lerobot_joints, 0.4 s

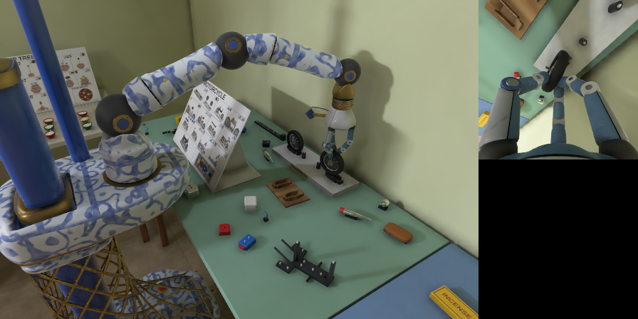R joints 2 64 -37 53 33 72 -42, 653 -187 136, -1 -1 -100, 98 18 -1, 10, tips 0 -24 146, 6 4 145, -5 4 146. Torso joints 573. Base. Camera -29 -804 674, 40 74 -54, 87 -49 -3
{"j1.pos": 2.0, "j2.pos": 63.7, "j3.pos": -36.9, "j4.pos": 52.5, "j5.pos": 33.4, "j6.pos": 72.4, "j7.pos": -42.3, "grip.pos": 7, "thumb_x.pos": 0.0, "thumb_y.pos": -24.2, "thumb_z.pos": 146.3, "index_x.pos": 5.7, "index_y.pos": 4.3, "index_z.pos": 145.3, "middle_x.pos": -5.4, "middle_y.pos": 4.4, "middle_z.pos": 145.8, "t1.pos": 573.2, "forward.pos": 0.0, "left.pos": 0.0, "turn_left.pos": 0.0}

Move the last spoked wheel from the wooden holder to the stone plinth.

{"j1.pos": 4.8, "j2.pos": 69.5, "j3.pos": -37.7, "j4.pos": 41.1, "j5.pos": 35.2, "j6.pos": 76.6, "j7.pos": -28.3, "grip.pos": 6, "thumb_x.pos": 0.0, "thumb_y.pos": -7.8, "thumb_z.pos": 139.5, "index_x.pos": -11.5, "index_y.pos": -6.8, "index_z.pos": 132.8, "middle_x.pos": 13.0, "middle_y.pos": -7.3, "middle_z.pos": 131.8, "t1.pos": 573.2, "forward.pos": 0.0, "left.pos": 0.0, "turn_left.pos": 0.0}
